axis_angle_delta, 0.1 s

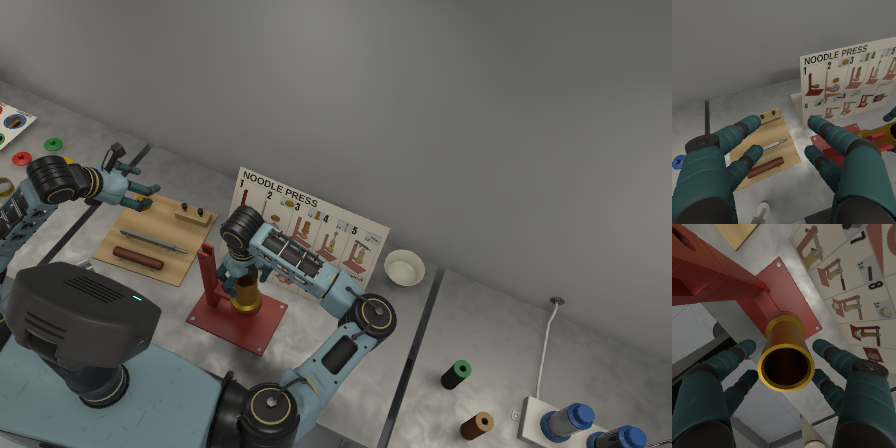R 412 -83 230, 0 1 -100, 71 -70 0, 58, tips 19 -37 131, 19 38 131, -19 38 131, -19 -37 131. L 497 176 373, 62 -31 -72, -45 -89 0, 48, tips 19 32 131, 19 -32 131, -19 -32 131, -19 32 131. Base. Camera -96 -274 1281, 57 1 -82, 21 -97 13

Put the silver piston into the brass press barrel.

right position: 0.4 -1.0 3.5; rotation: 0.65 -0.29 0.70 2.8; gripper: 5.8; thumb: 0.0 -0.1 0.0; index: 0.0 0.0 0.0; middle: 0.0 0.0 0.0; ring: 0.0 0.0 0.0
left position: -1.8 2.9 -2.8; rotation: 0.01 0.57 -0.82 5.5; gripper: 4.8; thumb: 0.0 0.0 0.0; index: 0.0 0.0 0.0; middle: 0.0 0.0 0.0; ring: 0.0 0.0 0.0
base: 0.0 0.0 0.0
